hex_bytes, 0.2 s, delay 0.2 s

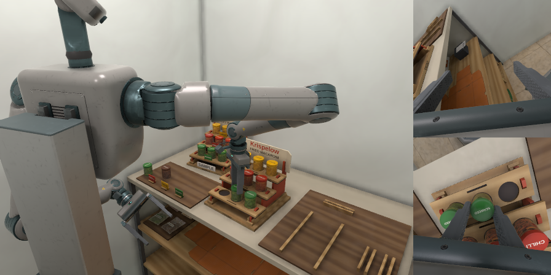R 111 634 983, 0 100 0, -29 0 96, 47. L -216 760 891, 77 44 -47, -64 50 -58, 128. Base. Camera 1629, -1 38 92, 100 2 0

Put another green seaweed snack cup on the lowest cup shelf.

801803805800800800AC5800800800800800800000800800800
